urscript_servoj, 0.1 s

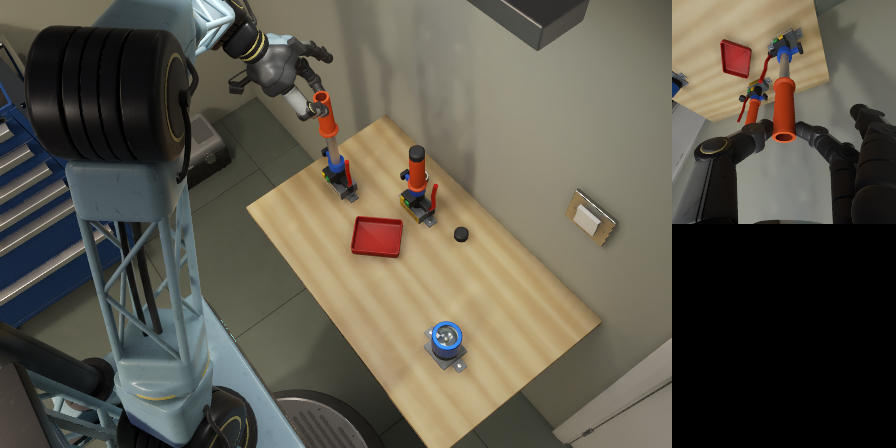R joints -27 22 26 108 -47 57 21, 575 386 1173, 43 -23 -88, 51 86 2, 24, tips 0 -25 175, 30 95 176, 0 23 177, -30 95 176. Torso joints 574. Camera 238 -302 2019, 20 45 -87, 79 -60 -13
servoj([-0.4707, 0.3823, 0.4620, 1.8918, -0.8276, 0.9887, 0.3663])
rq_move(214)
set_thumb([0.000, -0.025, 0.175])
set_index([0.030, 0.095, 0.176])
set_middle([0.000, 0.023, 0.177])
set_ring([-0.030, 0.095, 0.176])
set_torso([0.574])

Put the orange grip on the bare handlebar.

servoj([-0.4796, 0.4005, 0.4519, 1.9053, -0.8487, 0.9666, 0.3941])
rq_move(239)
set_thumb([0.000, 0.000, 0.165])
set_middle([0.000, -0.014, 0.159])
